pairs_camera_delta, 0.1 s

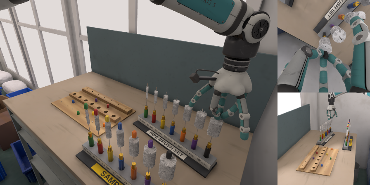R 252 68 506, -1 88 47, 86 -23 45, 8, tips 0 -13 145, 89 -29 145, 10 11 147, -6 6 144, -89 -29 145. Base. Camera 517, 2 -88 -47

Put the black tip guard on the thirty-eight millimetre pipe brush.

position x=+0 y=+0 z=+0 grip=+5 thumb thumb_x=+0 thumb_y=-3 thumb_z=-1 index index_x=+0 index_y=+0 index_z=+0 middle middle_x=+1 middle_y=+2 middle_z=-1 ring ring_x=-2 ring_y=+3 ring_z=+0 little little_x=-1 little_y=-1 little_z=+0 | base forward=+0 left=+0 turn_left=+0.0
